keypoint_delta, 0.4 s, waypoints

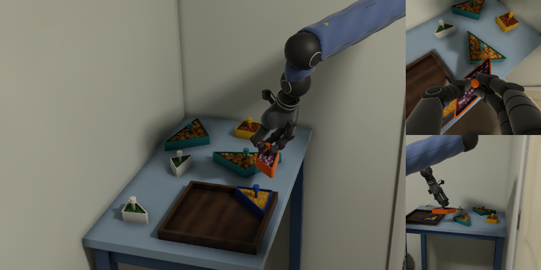R 150 780 1509, -22 88 41, 87 -1 49, 6, tips 0 -15 176, 15 15 178, -15 11 177. Base. Camera 931, -2 44 90, 100 4 0

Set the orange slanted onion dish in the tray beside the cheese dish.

R447501357511501504503501497t500510496i500491497m500493497 B500500500
